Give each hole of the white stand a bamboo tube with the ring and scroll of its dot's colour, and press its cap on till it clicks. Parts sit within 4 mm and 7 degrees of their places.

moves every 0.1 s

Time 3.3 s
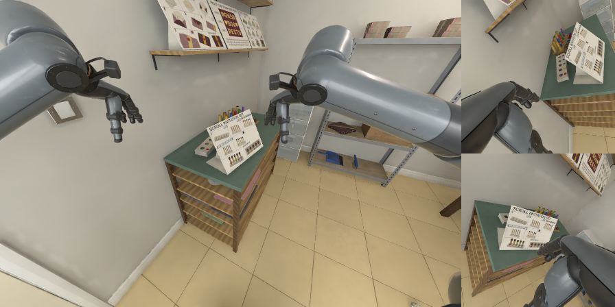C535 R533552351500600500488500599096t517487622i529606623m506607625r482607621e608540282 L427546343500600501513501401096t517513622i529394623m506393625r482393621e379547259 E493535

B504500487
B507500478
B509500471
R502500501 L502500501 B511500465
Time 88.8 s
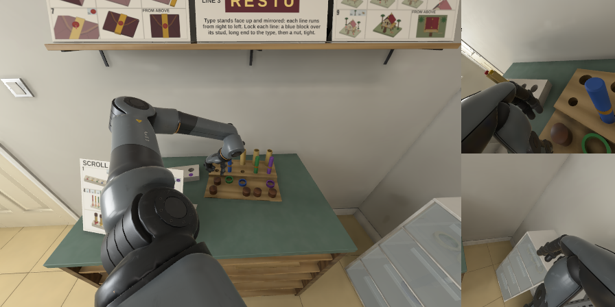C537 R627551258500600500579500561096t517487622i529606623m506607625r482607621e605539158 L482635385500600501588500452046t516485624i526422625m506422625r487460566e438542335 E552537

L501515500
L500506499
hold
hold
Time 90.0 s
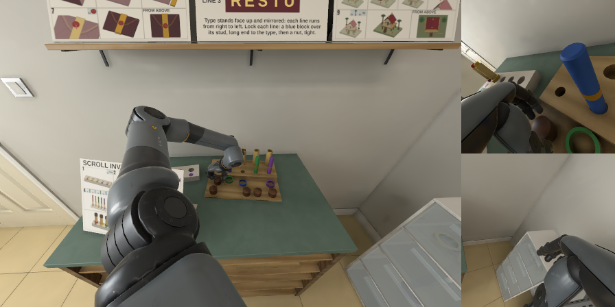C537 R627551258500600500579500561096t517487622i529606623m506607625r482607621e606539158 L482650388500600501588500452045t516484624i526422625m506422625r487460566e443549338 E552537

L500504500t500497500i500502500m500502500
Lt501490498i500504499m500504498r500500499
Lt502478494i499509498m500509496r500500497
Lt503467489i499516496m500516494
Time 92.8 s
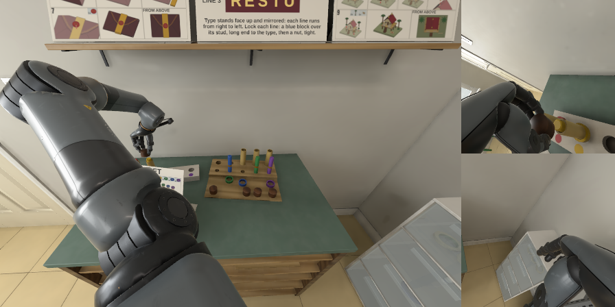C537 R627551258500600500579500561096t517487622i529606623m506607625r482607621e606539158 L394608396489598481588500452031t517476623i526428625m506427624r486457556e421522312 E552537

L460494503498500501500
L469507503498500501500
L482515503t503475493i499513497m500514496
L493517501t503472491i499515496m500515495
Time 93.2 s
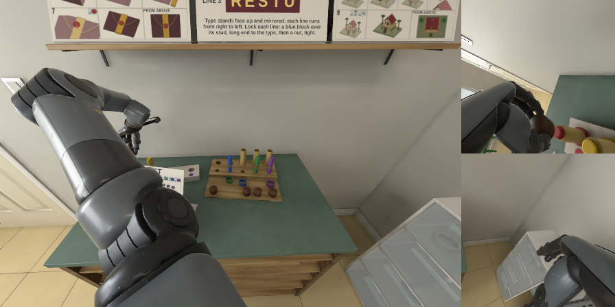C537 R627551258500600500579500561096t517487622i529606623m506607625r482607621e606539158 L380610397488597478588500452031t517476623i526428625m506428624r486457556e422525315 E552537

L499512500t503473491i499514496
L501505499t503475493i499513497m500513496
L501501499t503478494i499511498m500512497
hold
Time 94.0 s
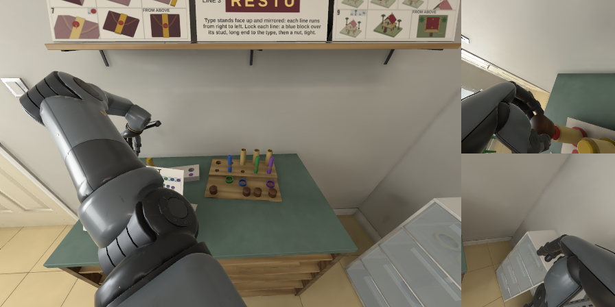C537 R627551258500600500579500561096t517487622i529606623m506607625r482607621e606539158 L380613397488597478588500452031t517476623i526428624m506428624r486457556e422526316 E552537

L500505500
L501513500502500500500
L501516500
L500513500
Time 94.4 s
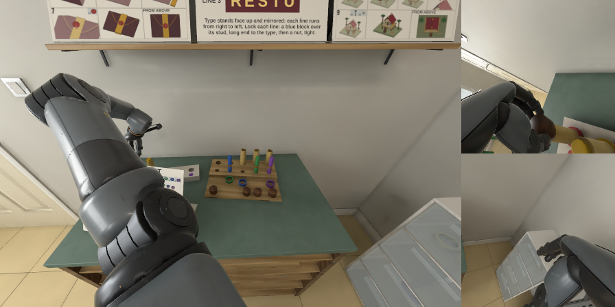C537 R627551258500600500579500561096t517487622i529606623m506607625r482607621e606539158 L380618397488597480588501452031t517476623i526428624m506428624r486457556e422527318 E552537

L500508500
L500503500
L499501498
L498500495
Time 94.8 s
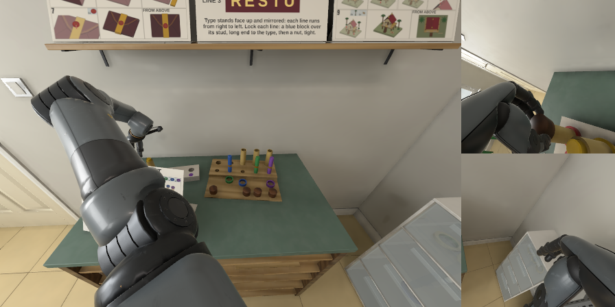C537 R627551258500600500579500561096t517487622i529606623m506607625r482607621e606539158 L380620397488597480588501452031t517476623i526428624m506428624r486457556e423528318 E552537

L497500494504500498500
L496501494510500495500
L497501494514500493500
L498500495515500492500t503476493i499512497m500512496e490491481
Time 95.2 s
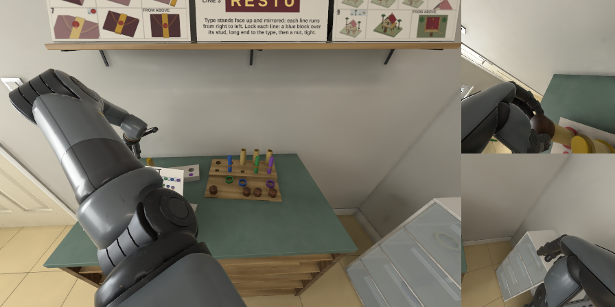C537 R627551258500600500579500561096t517487622i529606623m506607625r482607621e606539158 L379621395494600492588502452031t517476623i526428624m506428624r486457556e421524313 E552537

L498501497512500493500t503475492i499513497m500513496
L500503500
L501503501t502478494i499511498m500512497
hold
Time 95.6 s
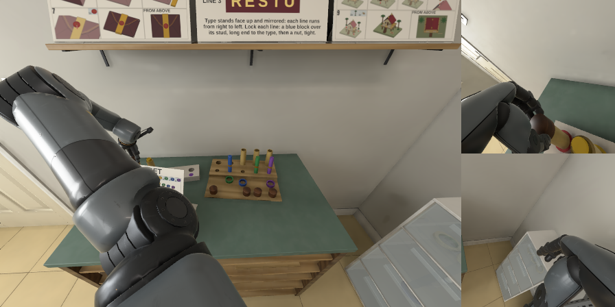C537 R627551258500600500579500561096t517487622i529606623m506607625r482607621e606539159 L379621395500600503588501452031t517476623i526428624m506428625r486457556e419523310 E552537

hold
hold
hold
hold
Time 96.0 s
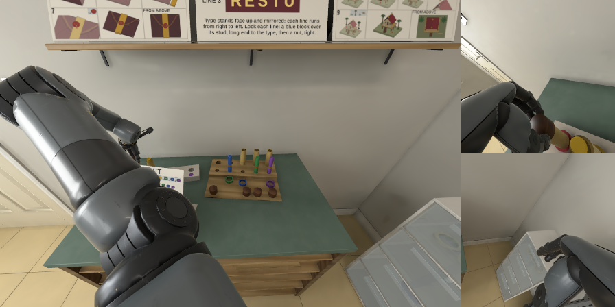C537 R627551258500600500579500561096t517487622i529606623m506607625r482607621e606539159 L379621395500600503588501452031t517476623i526429624m506428625r486457556e419523310 E552537

L500501501t502484496i499508498m500509497
L500502501t501494499i500503499m500503499
Lt500501500i500499500m500499500
Lt500501500i500499500
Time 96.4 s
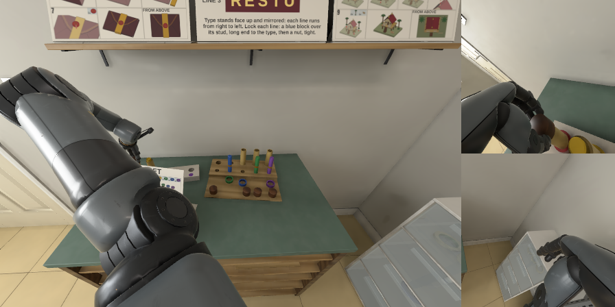C537 R627551258500600500579500561096t517487622i529606623m506607625r482607621e606539158 L379622395500600503588501452034t517477623i526428624m506427625r486457556e419523311 E552537

Lt500501500i500498500m500498500
Lt500502500i500498500m500498500
Lt500506500i501494500m500494500r500501502
L500498499t500506500m500495500r500501505
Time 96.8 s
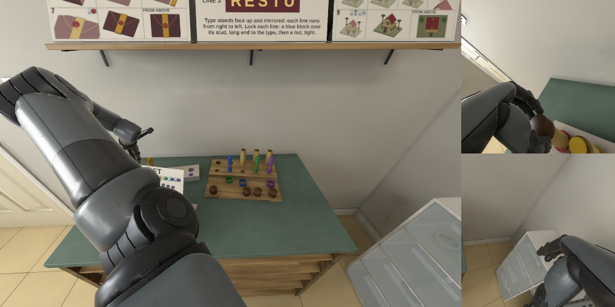C537 R627551258500600500579500561096t517487622i529606623m506607625r482607621e606539158 L379622395500600503588501452040t517480623i526425624m506424625r486457557e419523311 E552537

L500488499i500498500m500498500r500501505
L502476500500501500500t500498500i500503500m500504499r500502509
L514470501500502500500t500495500i500501500m500503499r500502506
L529470503500504500500t501486498i500505499m500506498r500501502
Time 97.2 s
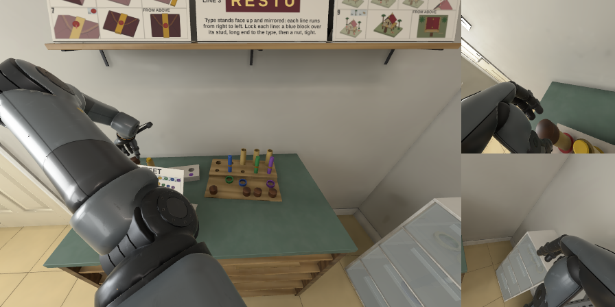C537 R627551258500600500579500561096t517487622i529606623m506607625r482607621e606539158 L382613395500600503587501451042t517482623i526424624m506424624r487460566e418519306 E552537

L542482506499505500500t500499500i500500501m500500501r500500501
L551496508499506500500t501493499i500505500m500504500r500500499
L554502508500507500500t500506501i500501501m500500501r500500501
L554503508500507500500t500504501i500501500r500500501e502500504
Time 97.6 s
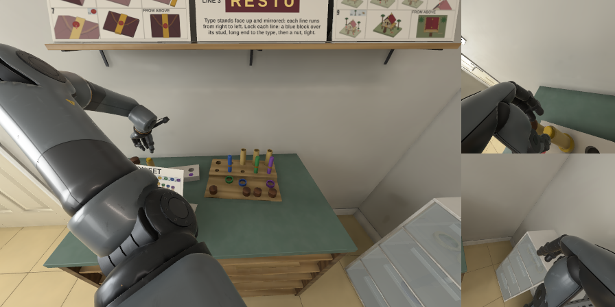C537 R627551258500600500579500561096t517487622i529606623m506607625r482607621e605539158 L402609398500600503582502443032t517475623i526427625m506427624r487460566e420516305 E552537

L554502507499507500500e501504506
L555501507499507500500
L554502507499507500500
L554502507500507500500
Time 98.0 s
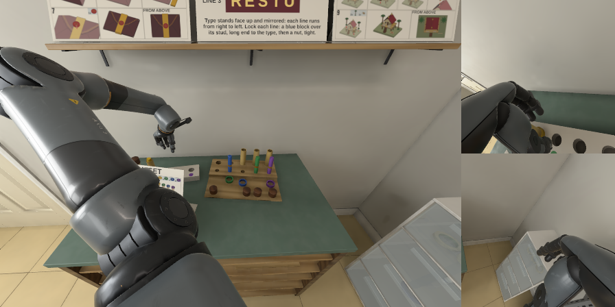C537 R627551258500600500579500561096t517487622i529606623m506607625r482607621e606539159 L426609401500600502576502435038t517480624i526426625m506426625r487460567e422518309 E552537

L555502507500508499500
L554502507500507499500
L554502507499507500500
L554502507499507500500
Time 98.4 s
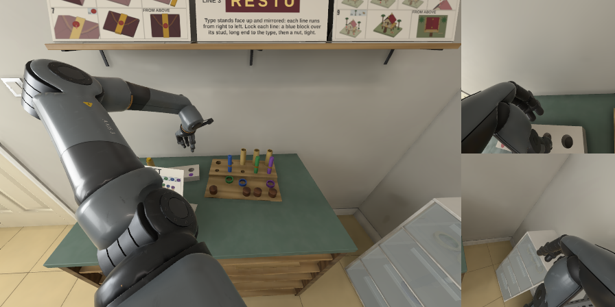C537 R627551258500600500579500561096t517487622i529606623m506607625r482607621e606539159 L450610404500600502568501427038t517480624i526426625m506426625r487460567e425522317 E552537

L554502508500507500500
L554502508500507500500
L554502507500507500500
L554501507500507500500
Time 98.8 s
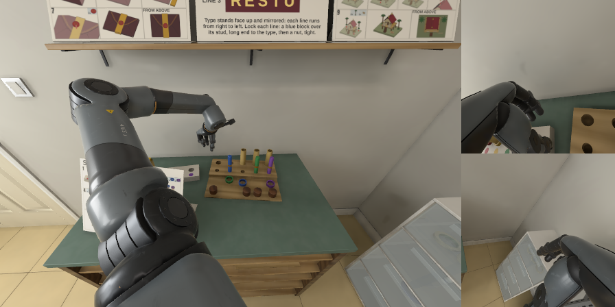C537 R627551258500600500579500561096t517487622i529606623m506607625r482607621e606539158 L474611407500600501560501420038t517480624i526426625m506426625r487460567e430531326 E552537

L554501507500508500500
L554502507500508500500
L554502507500507500500e529520521
L554502507500507500500e532518519
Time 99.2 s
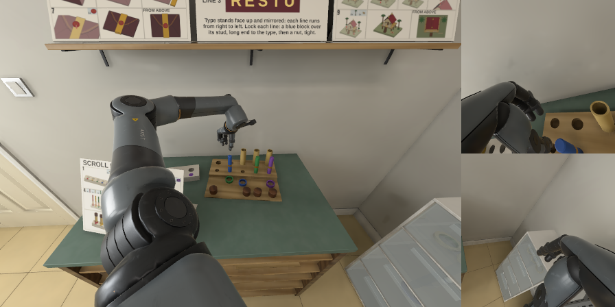C537 R627551258500600500579500561096t517487622i529606623m506607625r482607621e606539158 L498611410500600500551500414038t517480624i526426625m506426625r487460567e440542336 E552537

L555501507501507500500e534519517
L554502507501507500500
L554501507500507500500
L554502507500507500500
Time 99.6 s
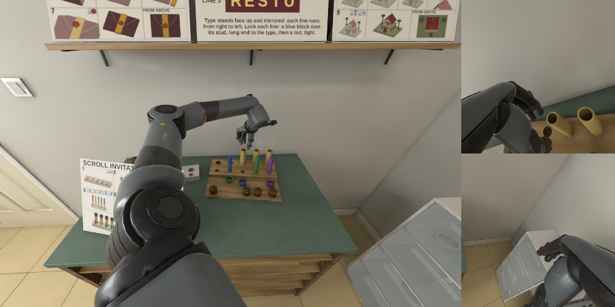C537 R627551258500600500579500561096t517487622i529606623m506607625r482607621e606539158 L522612414500600500541500409038t517480624i526426625m506426625r487460567e457550343 E552537

L554502507501507499500
L553502507501507499500
L550503507501507500500
L545506506501506500500
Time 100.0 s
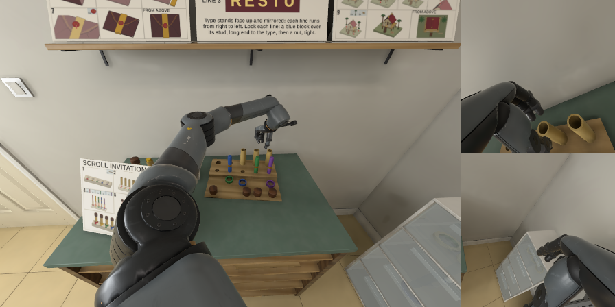C537 R627551258500600500579500561096t517487622i529606623m506607625r482607621e605539158 L546613417500600500531500405038t517480624i526426625m506426625r487460567e477555344 E552537

L529511504500504499500
L512515502
L501511501
L498504501501500500500
